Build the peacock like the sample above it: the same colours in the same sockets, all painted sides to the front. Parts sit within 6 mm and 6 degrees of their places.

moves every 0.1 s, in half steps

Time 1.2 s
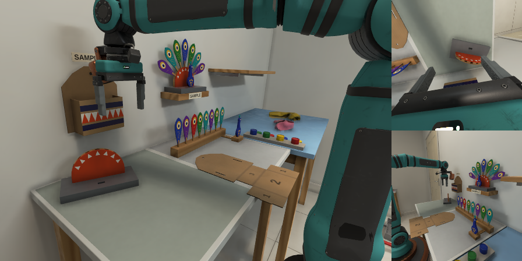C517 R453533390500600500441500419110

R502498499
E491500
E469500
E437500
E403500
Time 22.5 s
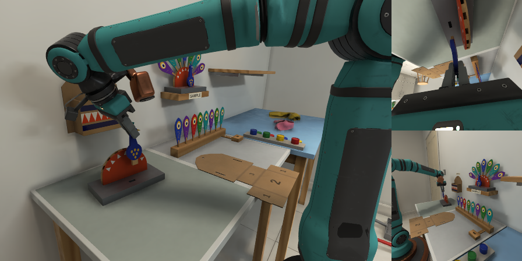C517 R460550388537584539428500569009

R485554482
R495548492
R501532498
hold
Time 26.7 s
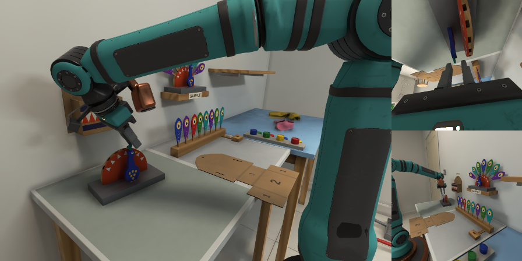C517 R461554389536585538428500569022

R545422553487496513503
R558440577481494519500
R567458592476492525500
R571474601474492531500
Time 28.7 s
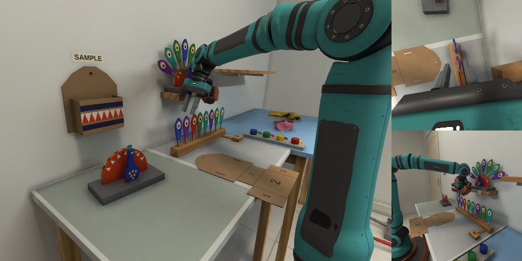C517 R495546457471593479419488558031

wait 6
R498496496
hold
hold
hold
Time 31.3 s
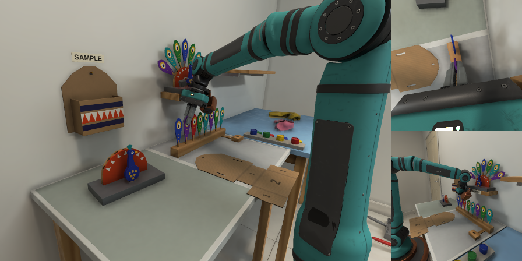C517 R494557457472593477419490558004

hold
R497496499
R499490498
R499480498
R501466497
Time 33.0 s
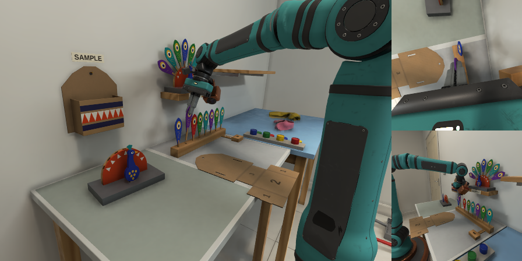C517 R497545452471594480420488558002

R496470408509502491500
R482468388511502487500
R468468376514504484500
R456470374515504482500
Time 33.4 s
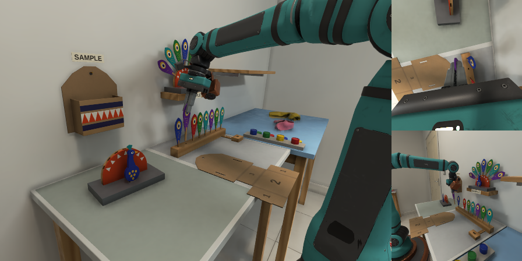C517 R493540434478597487420490559002

R441476379517504481500
R431480388519504482500
R422484393521506480500
R416486397522506479500
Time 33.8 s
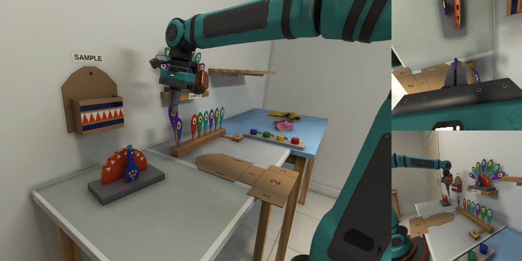C517 R482538416490599499421493560002

R410486401525506476500
R408488404526506474500
R405488407526506472500
R403490409527508473500
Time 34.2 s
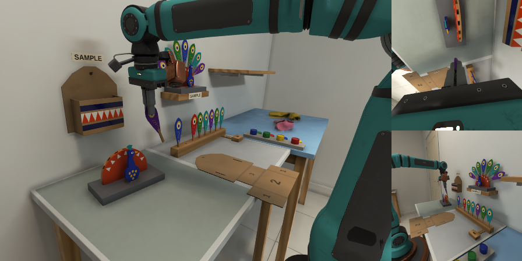C517 R467536400506599514422496562002

R403490409527508473500
R403494410526508472500
R401498409525506471500
R401502410526506472500
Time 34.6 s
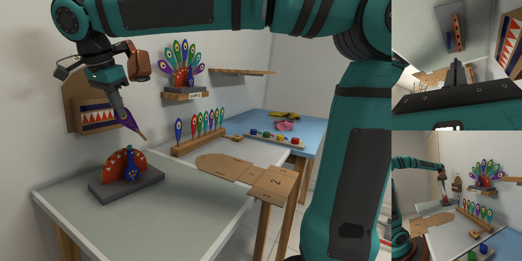C517 R452535387520594527424498565002

R400510410525506474500
R402516411524506476500
R405526414521506478500
R407536417519506479500
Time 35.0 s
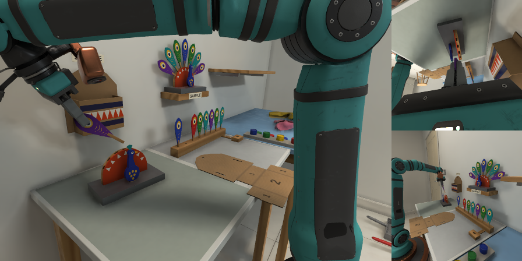C517 R436537372534585539426499567002

R411550421517506482500
R415562428515504484500
R425568439514504485500
R437566450511504488500
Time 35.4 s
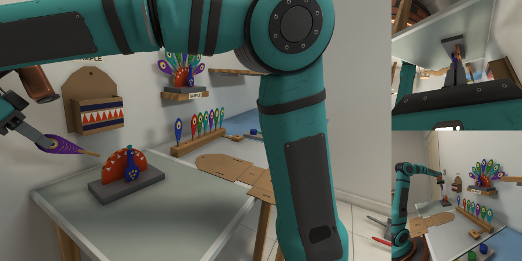C517 R421547360544577546428500569002

R462554470509502491500
R487540491506502494500
R512528511
R523520521
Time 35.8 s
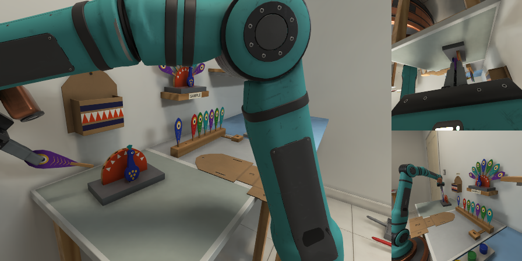C517 R417556357548573549429500570002

R521512520500500500500
hold
hold
hold
hold
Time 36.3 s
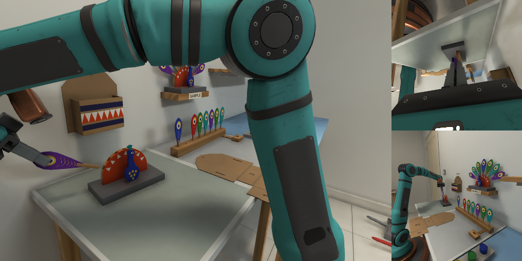C517 R418557359548573549429500570002

hold
hold
R504498505
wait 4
R507498504
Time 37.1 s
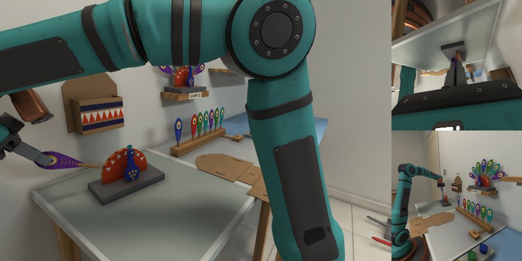C517 R419557359548573549429500570002

R512500506
R515502510500498500500
R516504513
R517508515
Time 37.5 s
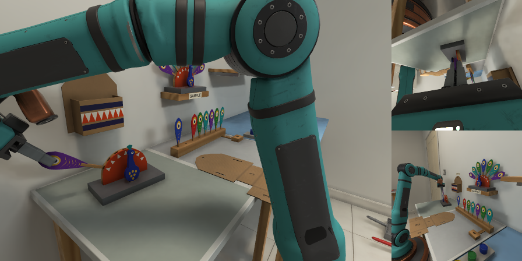C517 R420558361548573549428500570002

R520510517
R525512522
R527514523
R525512522
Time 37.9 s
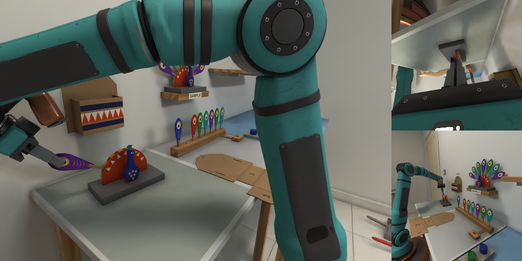C517 R424560364548573549428500570002

R519510519
hold
R508500506
hold
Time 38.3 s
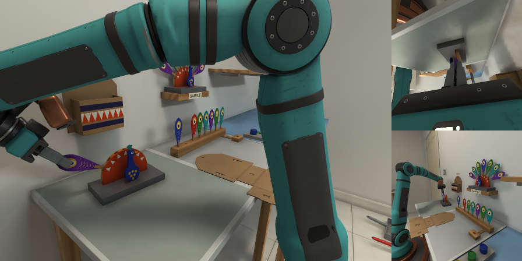C517 R426562366548573549428500570002

hold
hold
R502498501500500500527
hold
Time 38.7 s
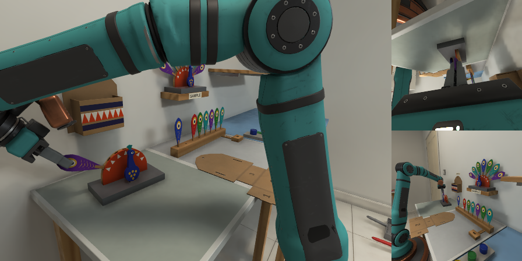C517 R426562366548573549428500570005

hold
hold
hold
hold
R503476499
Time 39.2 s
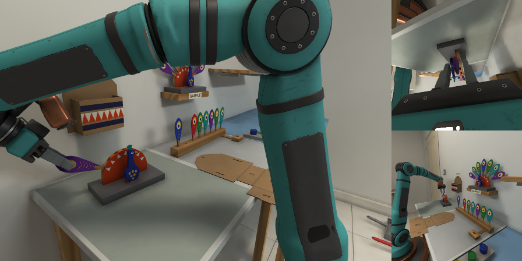C517 R426562366548573549428500570029

R503452499
R507432504499500502500
R514426512498500504500
R529430531495500506500
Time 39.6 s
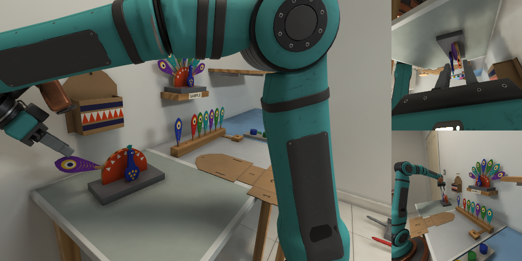C517 R427552367547574549428500570029

R547436552491498509500
R567450574489498512500
R583464590488496514500
R592478599487496516500
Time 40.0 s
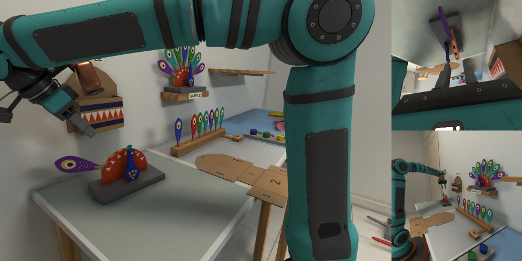C517 R437544379541580544427500569029

R594486602484496516500
R595490603483496518500
R593492605483494520500
R595494604481494521500
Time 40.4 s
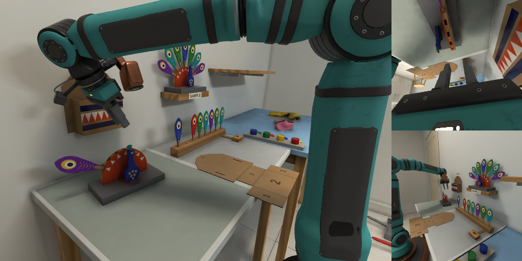C517 R452543397532588536425499567029

R594496603480494523500
R594496602477494525500
R592496603475494526500
R592496603476494527500
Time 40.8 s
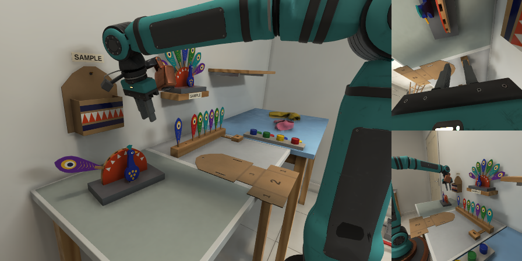C517 R468543414518595524423498564029

R591498603476494527500
R590498602476494526500
R590496602476492527500
R591496601475492526500
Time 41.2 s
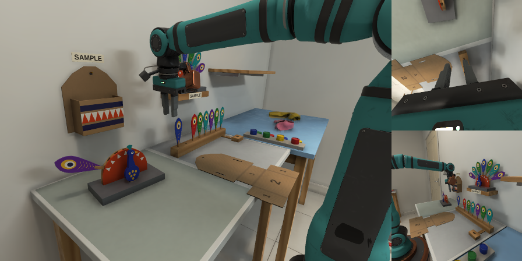C517 R483543431502599510421495562029

R590498602477494526500
R591498604478494523500
R591498604479494522500
R590496605481494521500
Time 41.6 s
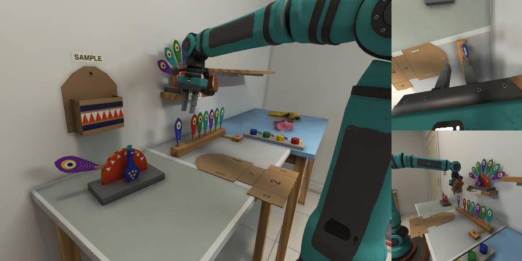C517 R497543448488599496420492560029

R590496605482496520500
R589498607483496518500
R584498608485496517500
R576502606487496513500
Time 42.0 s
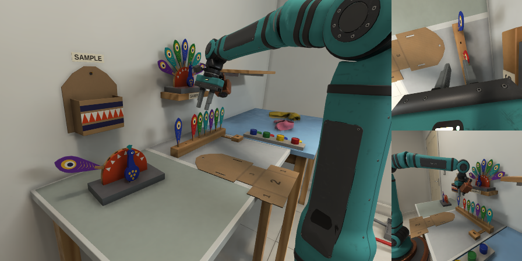C517 R512542466477596486420489558029

R562504603488498511500
R540510597490498510500
R520514587491498509500
R503516573
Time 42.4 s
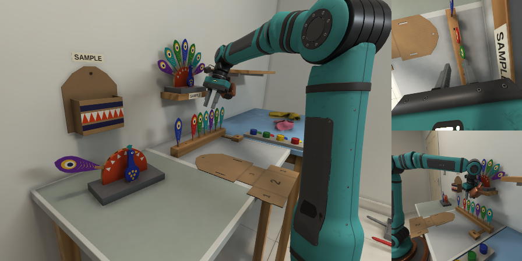C517 R518545482472594480419488558029

R494512555
R494506532
R496502513500500500500
hold
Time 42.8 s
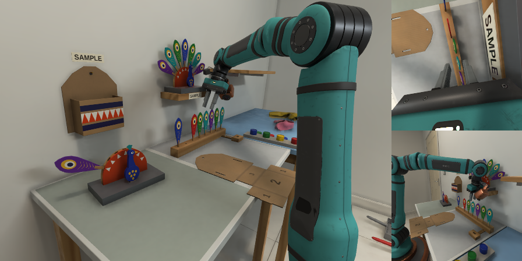C517 R517546488471593479419488558029

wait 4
R500496496
R499496494
hold
hold
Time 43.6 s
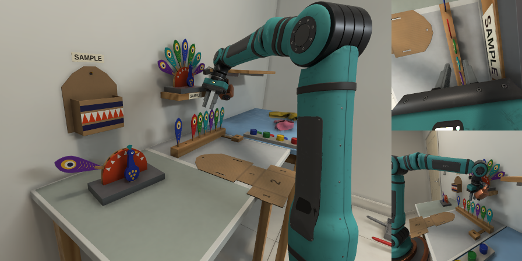C517 R517546488471593479419488558029

hold
R496518497
R495538498
R493552499
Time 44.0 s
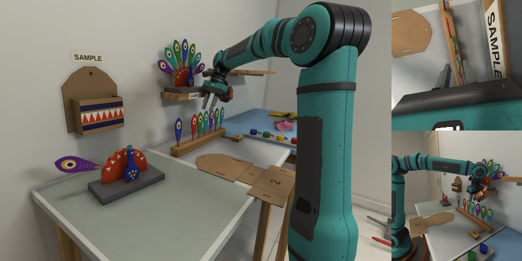C517 R516550488471593479419488558029

R496552500
R497540499
R497528499501500502500
R499514498
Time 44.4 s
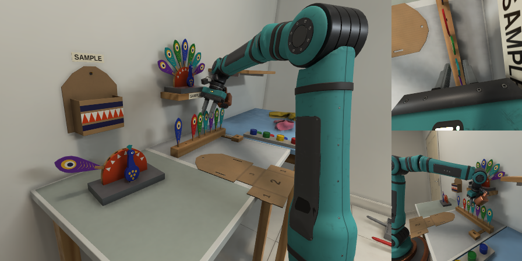C517 R516557488471593479419488558029

hold
R502500499500500500500
R499498498500500500470
hold
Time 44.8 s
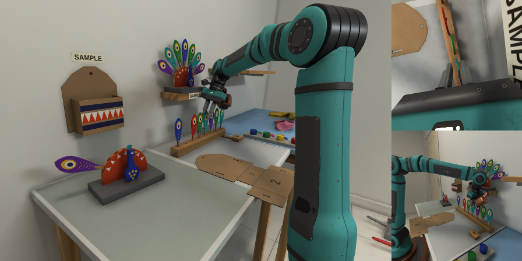C517 R516558489471593479419488558009

R499498498
hold
hold
hold
